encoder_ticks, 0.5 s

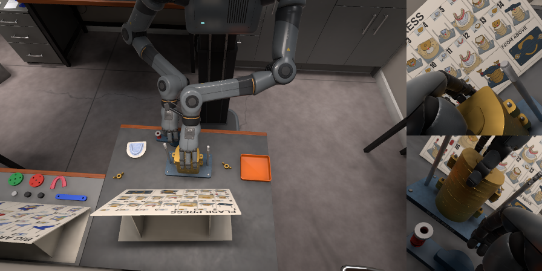R joints -16 38 -35 124 -10 -62 54, 420 -198 60, 2 1 -100, 100 -7 2, 34, tips 17 21 124, 26 72 125, 6 72 125, -13 40 66. L joints 49 9 -71 84 12 -81 80, 542 -137 128, 0 0 -100, -100 6 0, 96, tips 17 13 122, 29 -106 123, 6 -107 125, -18 -107 121. Torso joints 805. Base. Camera 931 -74 926, -50 0 -86, 0 100 0
1867,2480,1650,3457,1939,1348,2660,34,17,21,124,26,72,125,6,72,125,-13,40,66,2608,2151,1237,3007,2189,1130,2955,96,17,13,122,29,-106,123,6,-107,125,-18,-107,121,805,0,0,2048

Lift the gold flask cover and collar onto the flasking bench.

1867,2480,1650,3458,1939,1348,2660,34,17,21,124,26,72,125,6,72,125,-13,40,66,2607,2152,1237,3009,2188,1129,2956,85,17,4,123,28,-97,124,6,-97,124,-18,-98,121,805,0,0,2048
